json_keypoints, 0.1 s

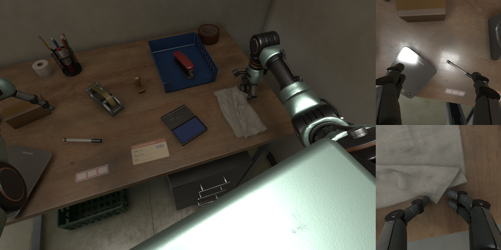R 504 -526 17, 0 -3 -100, 93 -37 1, 34, tips 0 -26 146, 12 25 147, -12 25 147. L 656 237 160, 0 0 -100, 0 -100 0, 126, tips 0 75 145, 12 -74 147, -12 -74 147. Camera 117 -34 647, 48 -26 -84, -47 -88 0
{"right": {"points": [504.0, -522.2, 137.1, 479.5, -515.7, 16.8, 529.4, -535.3, 17.6], "thumb": [0.0, -25.8, 145.6], "index": [11.5, 24.9, 146.9], "middle": [-11.5, 24.9, 146.9]}, "left": {"points": [656.5, 236.6, 280.3, 656.3, 163.8, 160.2, 656.3, 309.9, 160.5], "thumb": [0.0, 75.2, 145.4], "index": [11.5, -74.1, 146.5], "middle": [-11.5, -74.1, 146.5]}}

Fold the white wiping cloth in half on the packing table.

{"right": {"points": [503.9, -522.2, 136.3, 480.6, -516.1, 16.0, 528.4, -534.9, 16.7], "thumb": [0.0, -23.9, 145.7], "index": [11.5, 22.4, 147.0], "middle": [-11.5, 22.3, 147.0]}, "left": {"points": [656.7, 236.6, 280.3, 656.5, 163.7, 160.2, 656.5, 309.8, 160.4]}}
